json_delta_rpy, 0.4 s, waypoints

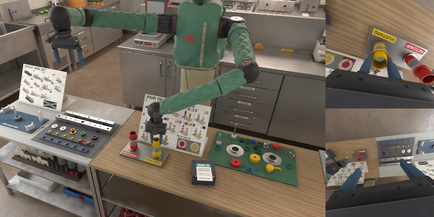R 863 -517 584, 0 0 -100, 0 -100 0, 110. L 799 -116 124, 0 0 -100, 0 -100 0, 39. Base. Camera 1820 171 1044, -81 -20 -55, -24 97 0

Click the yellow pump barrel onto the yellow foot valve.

{"right": {"position": {"x": -0.2, "y": 0.0, "z": -0.1}}, "left": {"position": {"x": 0.2, "y": -0.1, "z": -1.8}, "grip": 0.47}}
